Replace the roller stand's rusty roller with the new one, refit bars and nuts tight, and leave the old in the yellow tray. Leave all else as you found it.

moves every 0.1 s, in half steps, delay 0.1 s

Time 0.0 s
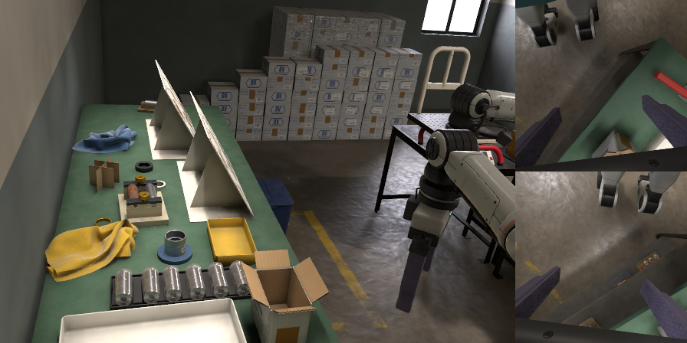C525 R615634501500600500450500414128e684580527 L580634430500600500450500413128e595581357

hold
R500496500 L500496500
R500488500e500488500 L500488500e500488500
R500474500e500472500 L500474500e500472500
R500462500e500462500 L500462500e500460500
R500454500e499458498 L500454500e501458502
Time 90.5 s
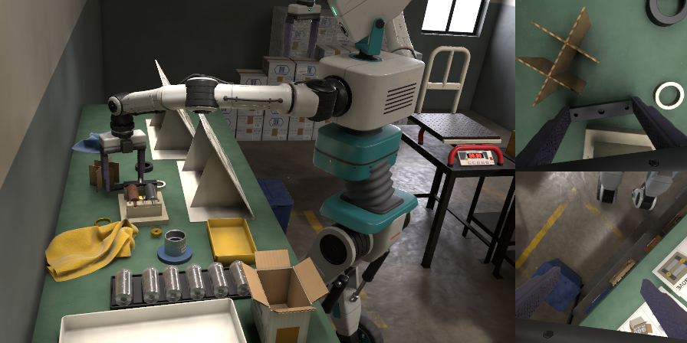C525 R544594705500600500431500428128e618539714 L410685597500600500585500553096e471594559

hold
hold
L500510500
L500522500
L500524500
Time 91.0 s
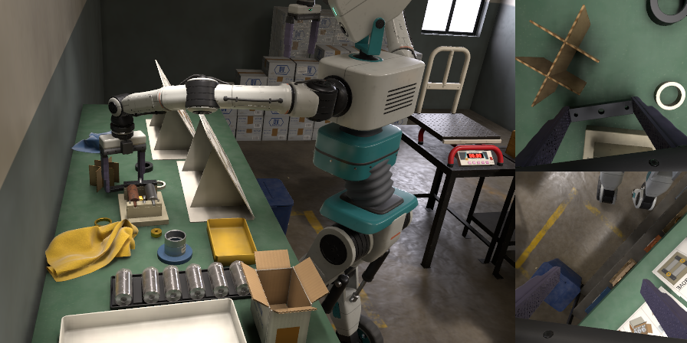C525 R544594705500600500431500428128e618539714 L410686596500600500585500553096e471594559

L500518500
L500510500
hold
hold
L500500500500500500514
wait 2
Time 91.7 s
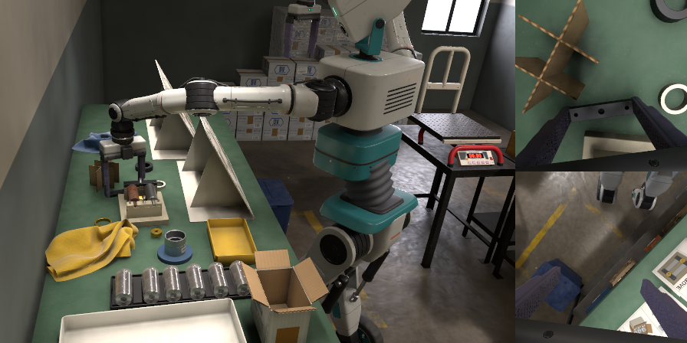C525 R544594705500600500431500428128e618539714 L410690596500600500585500553096e471596560

hold
hold
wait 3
L500484500
L500466500
L503444496500502500500
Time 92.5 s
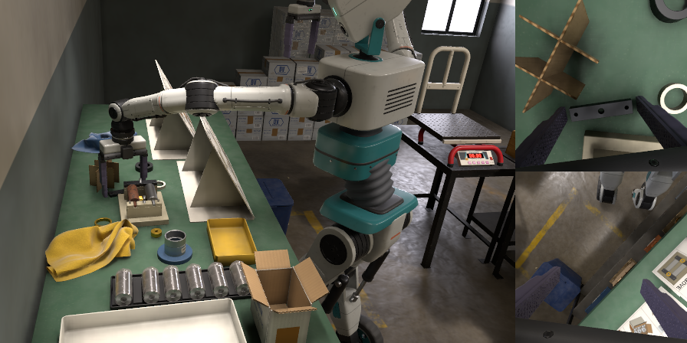C525 R544594705500600500431500428128e618539714 L410688596500600500585500553110e471595559

L510428492500506500500
L529428475500514500500
L547438458500522500500
L557448448500526498500
L559460448500528498500
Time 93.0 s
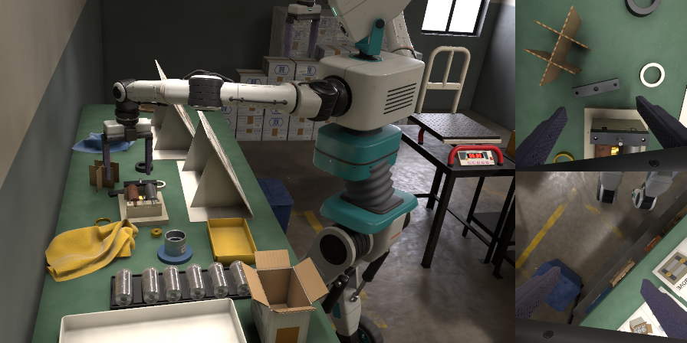C525 R544594705500600500431500428128e618539714 L416672591499600500590501544110e475589546

L542496461498520498500
L522530480498510498500
L510542492498504498500
L505534497
L502516500
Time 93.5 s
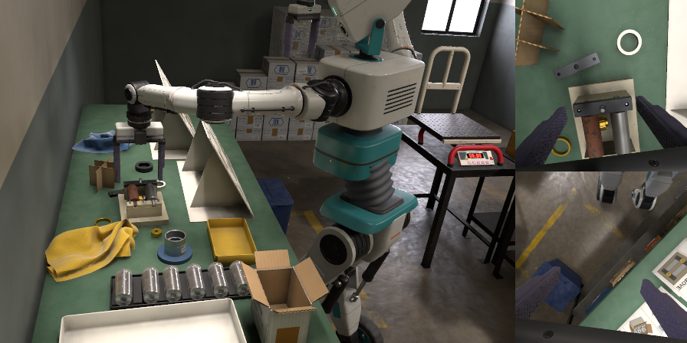C525 R544594705500600500431500428128e618539714 L425672583499600500595501530110e481591534

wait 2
L500500500500500500460
L500500500500500500460
L500500500500500500460
hold
L500500500500500500460
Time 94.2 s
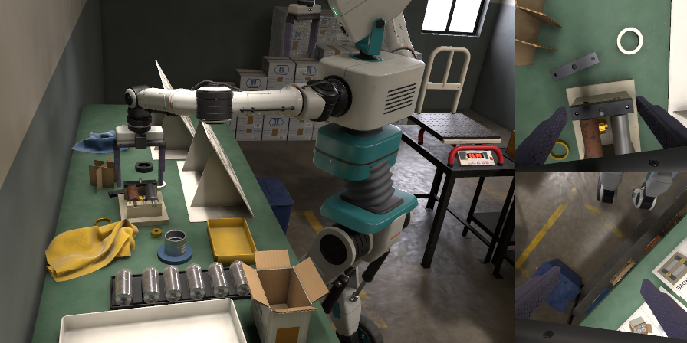C525 R544594705500600500431500428128e618539714 L425674583500600500595500530109e480591534

L498500500500500500490
L498500500500500500490
L498500500500500500490
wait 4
L498488500
L498476500e502490498
L498464500e503488496
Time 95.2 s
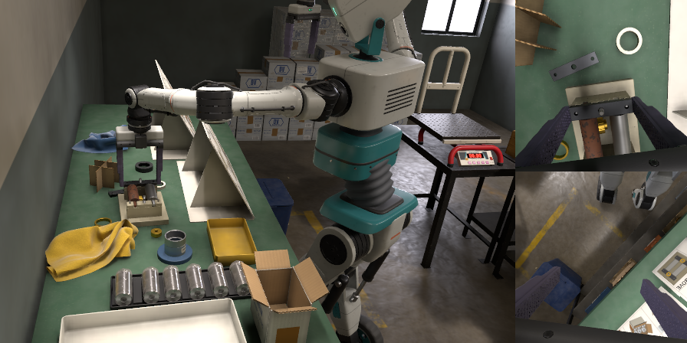C525 R544594705500600500431500428128e618539714 L426673583500600500595500530096e480591534

L498460502
L499462518500498502500
L501472539500494500500
L502500562500490500500
L501530578500488500500
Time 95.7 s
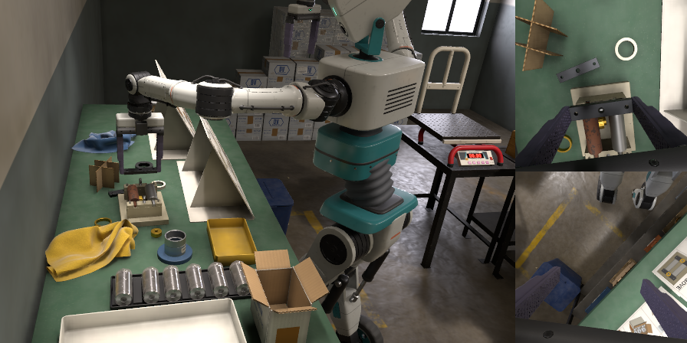C525 R544594705500600500431500428128e618539714 L425664589500600500594500533096e478588539

L500544584500488500500
L502546584500488500500
L502546584502486502500
L500544584502488502500e481506574
L501542580502488500500e485508575
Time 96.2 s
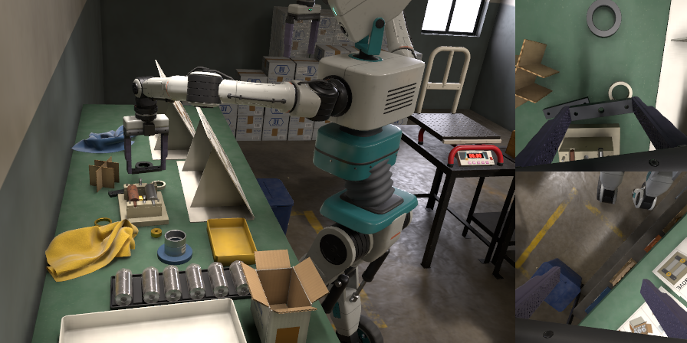C525 R544594705500600500431500428128e618539714 L425677611500600499589500545096e471589559

L500538571502490500500
L502528553502492502500
L501516535500494502500
L499506516
L499502504
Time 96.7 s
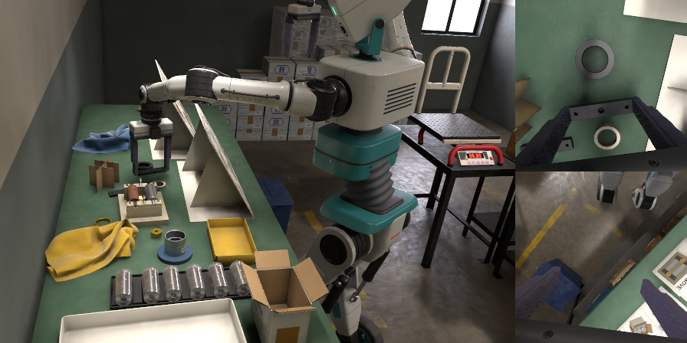C525 R544594705500600500431500428128e618539714 L426685626500600499586501551096e470592571

hold
hold
hold
hold
L500510500
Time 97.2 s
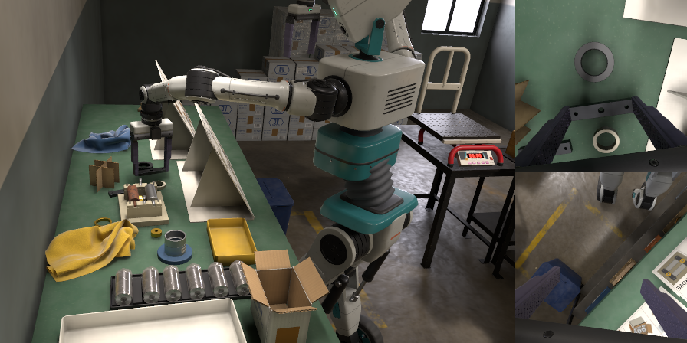C525 R544594705500600500431500428128e618539714 L426685626500600500586501551096e470592571

L500522500
L500524500
L500518500
L500508500
hold
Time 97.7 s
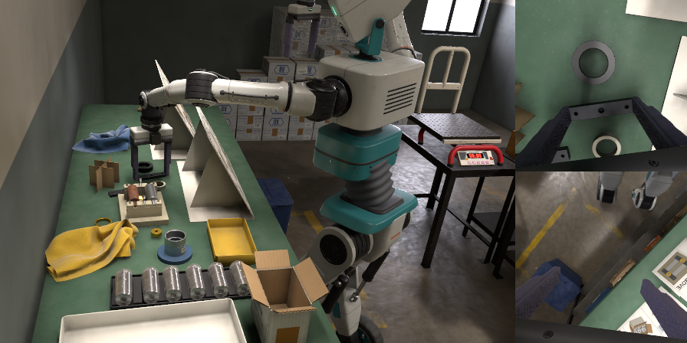C525 R544594705500600500431500428128e618539714 L425690626500600500586501551096e470594572

hold
hold
hold
L500502498
hold
L500502498500500500500
hold
hold
L500502498500500500514
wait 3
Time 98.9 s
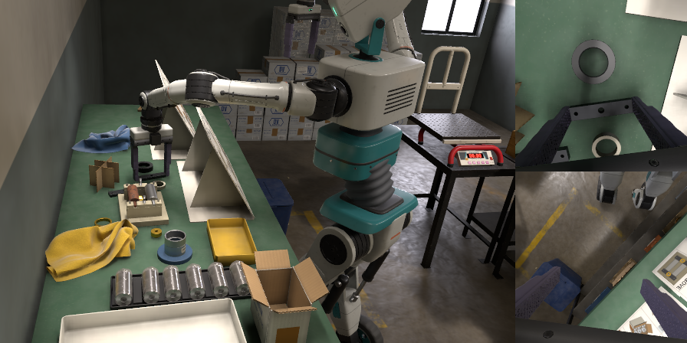C525 R544594705500600500431500428128e618539714 L426690626500600500586500551097e470594572

hold
hold
L500500502
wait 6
L500498500
hold
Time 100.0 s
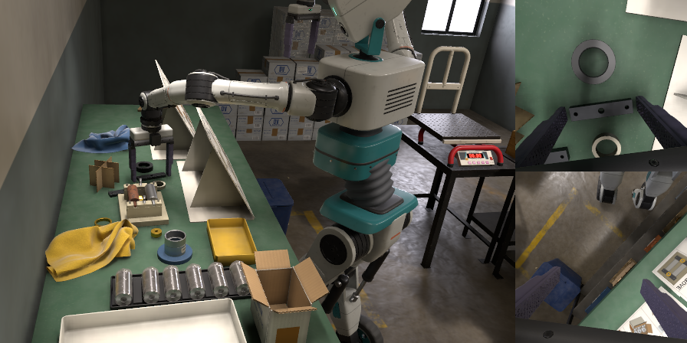C525 R544594705500600500431500428128e618539714 L426690626500600500586500551110e470594572

hold
hold
L500484500
L500466498500500500460
L499446485500502500460
L499438465500504500460
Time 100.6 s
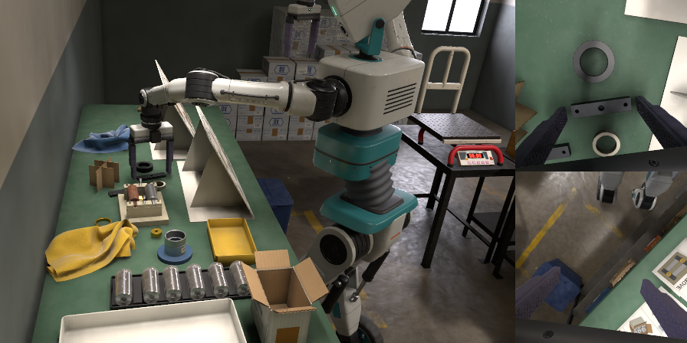C525 R544594705500600500431500428128e618539714 L426686626500600500586500551110e470592571

L498448438500506500500
L498464416500508500460
L498472406498510498471
L496472405498512498500
L496472405500512500500
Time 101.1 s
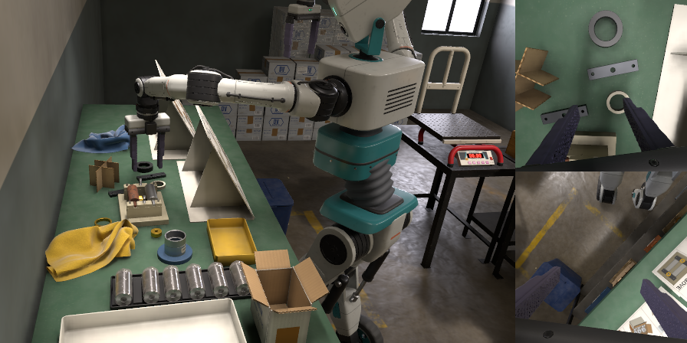C525 R544594705500600500431500428128e618539714 L425673606499600500589500545070e474588549

L498472404500510500500e528498430
L498472404498510498500
L498472406498510498500
L496474405498510500500
L495478409498510500500
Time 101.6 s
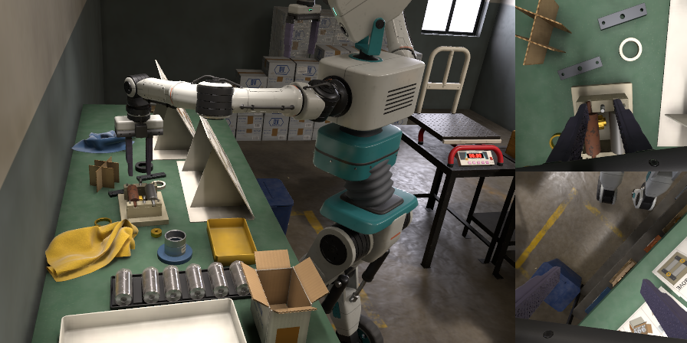C525 R544594705500600500431500428128e618539714 L425665580500600501594500535041e483590530

L498506428498508500500
L499536453
L499554475498502500500
L500558492
L500548500
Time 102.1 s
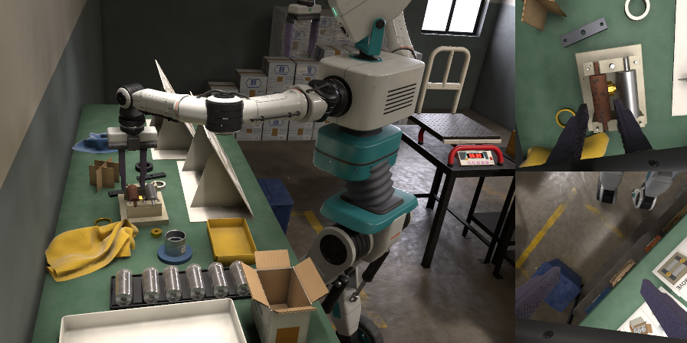C525 R544594705500600500431500428128e618539714 L424672566500600500595500530041e486594526

L500534502
L500516502
L500504500
hold
L500500500502500500460
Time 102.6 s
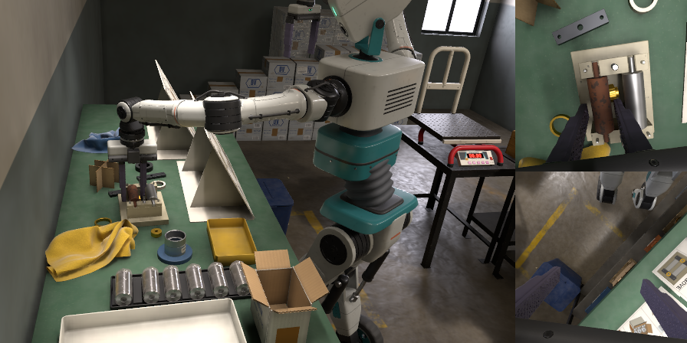C525 R544594705500600500431500428128e618539714 L424678566500600500595500530041e486594526

hold
hold
hold
hold
hold
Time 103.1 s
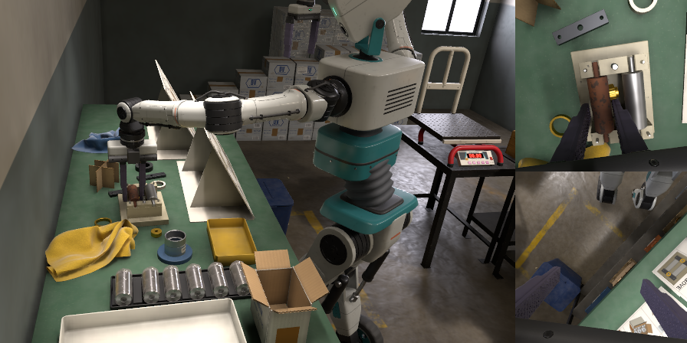C525 R545594705500600500431500428128e618539714 L424678566500600500595500530030e486594526

hold
hold
hold
hold
L498484500
L498466500
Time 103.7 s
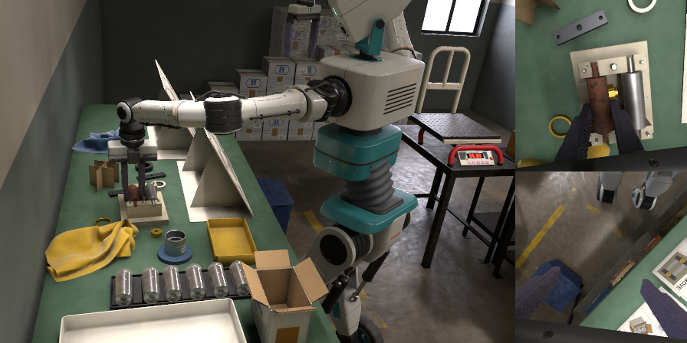C525 R544594705500600500431500428128e618539714 L424677566500600500595500530030e486594526

L500436500500498500500
L511420498500490500500
L533434486498464498500
L558464475499438496500
L569490469499426494500
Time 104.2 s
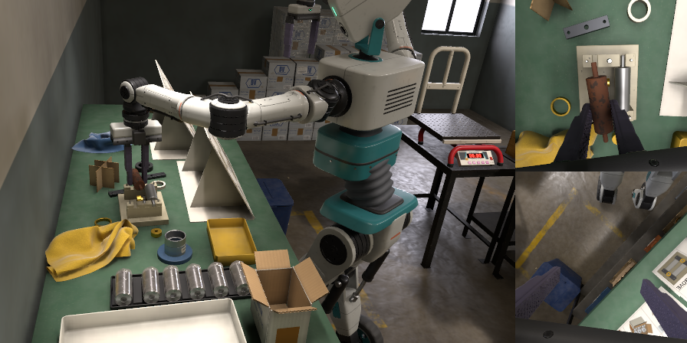C525 R544594705500600500431500428128e618539714 L431663563501600500584499554030e492596520

L573502469497424493500
L573506469495424493500
L573506469495424493500
L571506469495422495500e551530467
L571506469493422495500e553532470
